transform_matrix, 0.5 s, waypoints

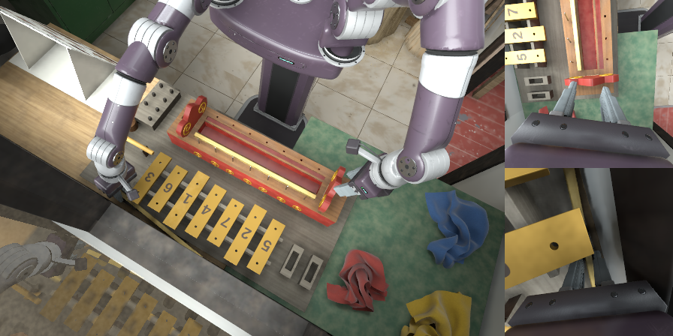R 681 -170 806, 24 -3 -97, 96 -11 24, 21. L 392 369 995, 0 -27 -96, -97 24 -7, 45. Base. Camera 716 249 1675, -33 -14 -93, -50 87 5
right matrix: 0.120 0.964 0.236 0.681 0.993 -0.115 -0.034 -0.170 -0.006 0.239 -0.971 0.806; gripper: 0.021
left matrix: -0.256 -0.967 0.004 0.392 -0.930 0.245 -0.274 0.369 0.264 -0.074 -0.962 0.995; gripper: 0.045
base: 0.000 0.000 0.000

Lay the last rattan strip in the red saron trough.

right matrix: 0.121 0.964 0.238 0.681 0.993 -0.115 -0.036 -0.171 -0.007 0.241 -0.971 0.805; gripper: 0.000
left matrix: -0.256 -0.967 0.004 0.393 -0.930 0.245 -0.274 0.369 0.264 -0.074 -0.962 0.995
